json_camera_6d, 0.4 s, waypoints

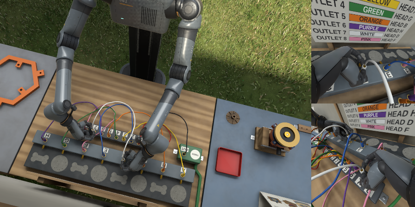R -317 141 1187, 59 5 80, 17 97 -18, 1, tips 15 33 108, 25 56 111, 6 45 64, -14 43 56. L -156 274 1127, -73 2 69, 19 -96 23, 2, tips 18 -33 108, 25 -57 110, 6 -45 63, -14 -43 56. Base. Camera 1236, 9 -37 -92
{"right": {"position": [-0.317, 0.141, 1.187], "rotation": [0.789, -0.242, -0.565, 0.166, 0.969, -0.183], "gripper": 0.001, "thumb": [0.015, 0.033, 0.108], "index": [0.025, 0.056, 0.111], "middle": [0.006, 0.045, 0.064], "ring": [-0.014, 0.043, 0.056]}, "left": {"position": [-0.156, 0.274, 1.127], "rotation": [-0.661, -0.294, -0.691, 0.190, -0.956, 0.225], "gripper": 0.002, "thumb": [0.018, -0.033, 0.108], "index": [0.025, -0.057, 0.110], "middle": [0.006, -0.045, 0.063], "ring": [-0.014, -0.043, 0.056]}, "base": [0.000, 0.000, 0.000]}

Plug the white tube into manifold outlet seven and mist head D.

{"right": {"position": [-0.318, 0.143, 1.191], "rotation": [0.774, -0.236, -0.588, 0.173, 0.971, -0.163], "gripper": 0.000, "thumb": [0.019, 0.049, 0.101], "index": [0.024, 0.040, 0.100], "middle": [0.006, 0.045, 0.064], "ring": [-0.013, 0.041, 0.058]}, "left": {"position": [-0.158, 0.277, 1.132], "rotation": [-0.662, -0.297, -0.688, 0.190, -0.955, 0.229], "gripper": 0.000, "thumb": [0.019, -0.041, 0.105], "index": [0.025, -0.049, 0.105], "middle": [0.006, -0.045, 0.064], "ring": [-0.013, -0.041, 0.057]}, "base": [0.000, 0.000, 0.001]}
